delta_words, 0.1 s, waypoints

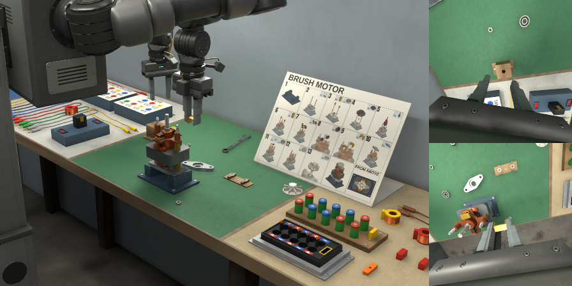R -53 578 1504, 0 100 0, 72 0 -70, 25. L -174 646 1891, 0 100 0, -92 0 -40, 45. Base. Camera 1678, 0 40 92, 100 -1 0

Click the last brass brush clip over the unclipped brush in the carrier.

R left 44 up 26 away 19 tipaway 0 close 10 L up 1 cw 1 B500500500
